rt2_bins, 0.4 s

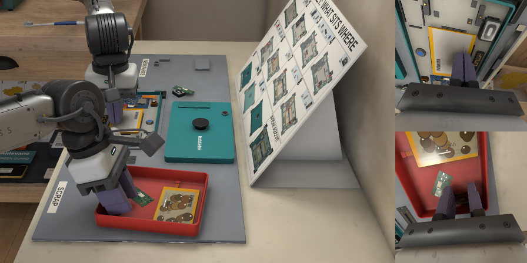R 643 -149 34, 35 0 -94, 2 -100 0, 25. L 552 108 32, 2 0 -100, -99 -16 -2, 1. Base. Camera 850 -690 518, -13 84 -53, 99 16 1

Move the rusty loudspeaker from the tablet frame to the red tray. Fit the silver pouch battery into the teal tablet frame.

0 128 128 128 128 128 128 255 128 128 132 128 128 128 255 128 128 128
